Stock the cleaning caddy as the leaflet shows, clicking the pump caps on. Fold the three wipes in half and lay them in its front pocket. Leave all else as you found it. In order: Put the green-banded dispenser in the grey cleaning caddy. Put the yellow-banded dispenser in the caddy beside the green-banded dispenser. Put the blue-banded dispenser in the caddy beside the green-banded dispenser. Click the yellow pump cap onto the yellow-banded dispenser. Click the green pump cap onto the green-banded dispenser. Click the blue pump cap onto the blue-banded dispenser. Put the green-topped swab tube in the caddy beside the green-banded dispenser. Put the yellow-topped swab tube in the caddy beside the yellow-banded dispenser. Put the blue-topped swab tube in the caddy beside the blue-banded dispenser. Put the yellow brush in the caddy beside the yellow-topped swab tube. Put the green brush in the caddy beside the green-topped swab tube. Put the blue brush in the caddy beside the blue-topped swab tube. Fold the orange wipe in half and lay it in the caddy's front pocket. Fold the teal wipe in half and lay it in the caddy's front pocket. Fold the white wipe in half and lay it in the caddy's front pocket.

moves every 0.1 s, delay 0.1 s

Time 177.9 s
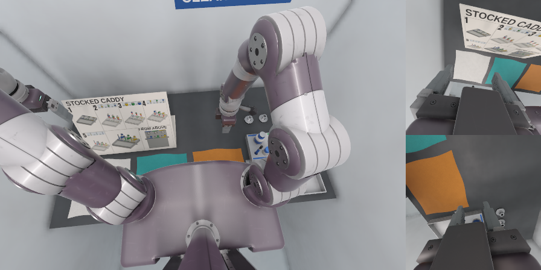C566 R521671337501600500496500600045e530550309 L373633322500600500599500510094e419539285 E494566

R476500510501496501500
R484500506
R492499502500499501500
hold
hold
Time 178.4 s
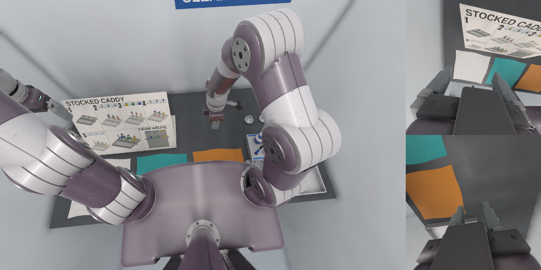C566 R511671341501600500492500600045e524552311 L374633322500600500599500510094e420539284 E494566

hold
hold
hold
R502500499
hold
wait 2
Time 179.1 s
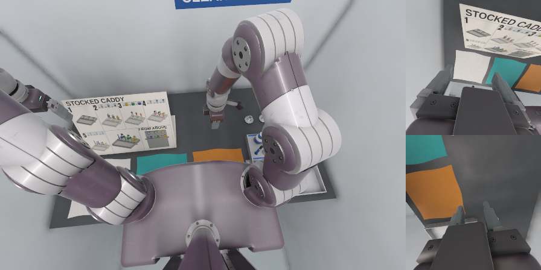C566 R512671341500600500492500600045e524552311 L373633322500600500599500510094e419539285 E494566

B498499500
B493494500
B486488500
B479482500
B472476500
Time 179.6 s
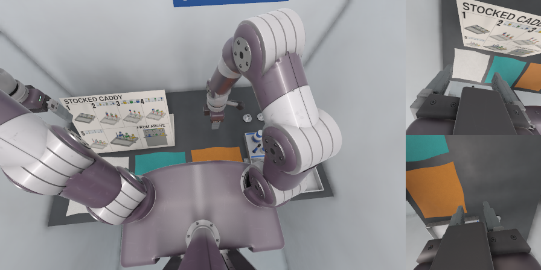C566 R513671340500600500492500600045e525552310 L374633321500600500599500510094e420538284 E494566

B465471499
B459466499
B455462500
B453460500
B450458499
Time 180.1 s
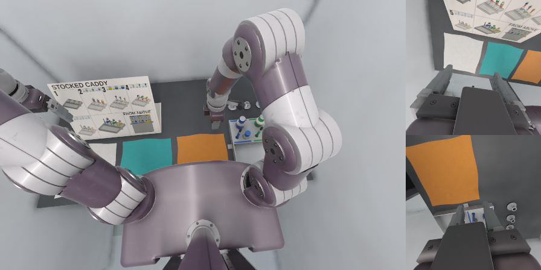C566 R512671341500600500492500600045e523552313 L374633322500600500599500510094e418538286 E494566

B448457499
B448457500
R501499499 B450458500
B452459499
B455462499
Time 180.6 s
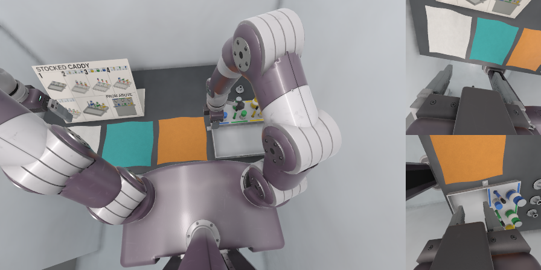C566 R511671341500600500492500600045e524552311 L373633322500600500599500510094e419539285 E494566

B459466500
B464470500
B470475500
B477480500
B484486500
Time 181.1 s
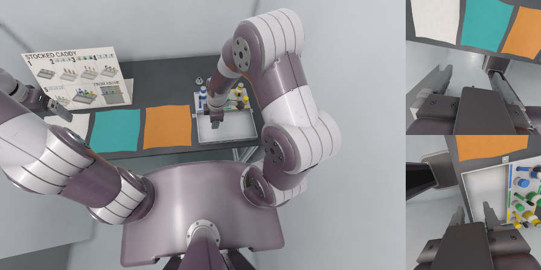C566 R511671341500600500492500600045e522552313 L373632322500600500599500510094e417539287 E494566

B492493499
hold
hold
hold
hold
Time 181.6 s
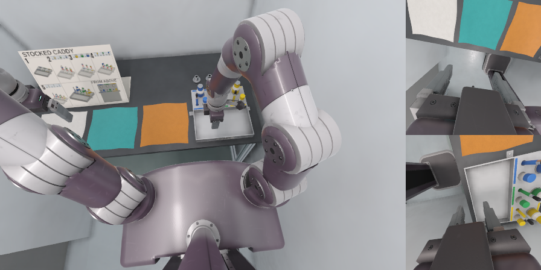C566 R512671341500600500492500600045e525552311 L374633322500600500599500510094e420539284 E494566

hold
R499500500 L505501500500497500500
R494501503 L507506503500494500496
R490502505 L510510507500491500500
R487502507500500500503 L513512509500489500493
